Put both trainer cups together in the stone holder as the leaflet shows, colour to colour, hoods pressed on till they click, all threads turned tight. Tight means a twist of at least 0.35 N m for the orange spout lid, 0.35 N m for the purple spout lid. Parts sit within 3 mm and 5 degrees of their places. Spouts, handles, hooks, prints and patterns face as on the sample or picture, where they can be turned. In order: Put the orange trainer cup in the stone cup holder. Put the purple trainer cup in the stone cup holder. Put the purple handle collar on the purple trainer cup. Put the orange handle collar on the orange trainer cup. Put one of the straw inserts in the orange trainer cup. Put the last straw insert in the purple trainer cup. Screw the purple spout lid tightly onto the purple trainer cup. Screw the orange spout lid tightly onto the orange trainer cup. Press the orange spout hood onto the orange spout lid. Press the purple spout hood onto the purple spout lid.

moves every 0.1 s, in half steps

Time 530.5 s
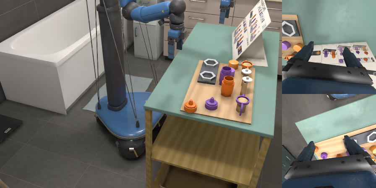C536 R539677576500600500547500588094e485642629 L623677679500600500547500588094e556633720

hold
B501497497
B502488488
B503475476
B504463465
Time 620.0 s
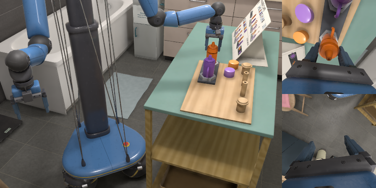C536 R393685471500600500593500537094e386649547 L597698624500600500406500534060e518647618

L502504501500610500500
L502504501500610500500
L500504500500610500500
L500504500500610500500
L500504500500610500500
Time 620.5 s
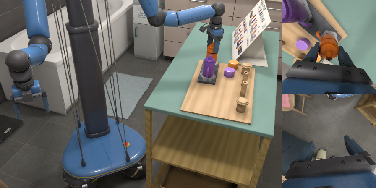C536 R393685471500600500593500537094e386649547 L598699624500600500482500598060e518647618

L500504500500612500500
L500504500500612500500
L502504501500610500500
L502504501500610500500
L500504500500610500500
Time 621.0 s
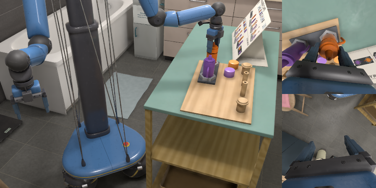C536 R393685471500600500593500537094e386649547 L598699624500600500576500565060e519646618

L500504500500610500500
L500504500500610500500
L500504500500610500500
L500504500500610500500
L500502500500610500500
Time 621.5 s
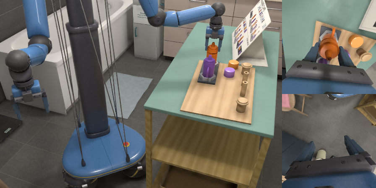C536 R393685471500600500593500537094e386649547 L598699624500600500594500467060e518646618

L500502500500610500500
L500502500500608500500
L500502500500588500500
L500502500500564500500
L500502500500536500500
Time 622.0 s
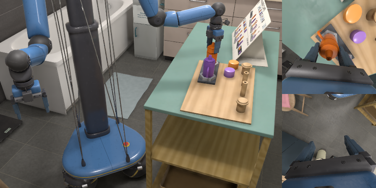C536 R393685471500600500593500537094e386649547 L598699624500600500540500408060e518647618

hold
hold
L500502500500500500510
L500502500500500500508
hold
hold
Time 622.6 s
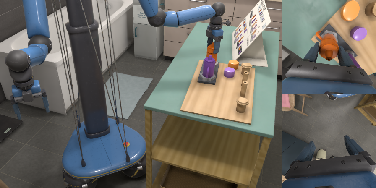C536 R393685471500600500593500537094e386649547 L598699624500600500530500405061e518647618

hold
hold
L500498500500492500500
L500498500500452500500
L500500500500412500500
